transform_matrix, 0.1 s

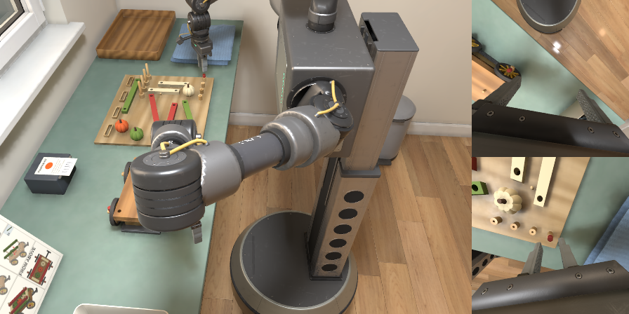R 403 -550 846, 0 0 -100, 46 -89 0, 32. L 365 298 940, 0 0 -100, -41 91 0, 110. Base. Camera 234 867 1761, 2 -69 -72, -100 -2 0
right matrix: 0.890 0.457 0.002 0.403 0.457 -0.890 -0.002 -0.550 0.000 0.002 -1.000 0.846; gripper: 0.032
left matrix: -0.914 -0.406 0.002 0.365 -0.406 0.914 -0.004 0.298 -0.001 -0.004 -1.000 0.940; gripper: 0.110
base: 0.000 0.000 0.000

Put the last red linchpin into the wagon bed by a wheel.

right matrix: 0.890 0.457 0.002 0.403 0.457 -0.890 -0.002 -0.550 0.001 0.002 -1.000 0.840
left matrix: -0.914 -0.406 0.002 0.365 -0.406 0.914 -0.003 0.298 -0.001 -0.004 -1.000 0.940
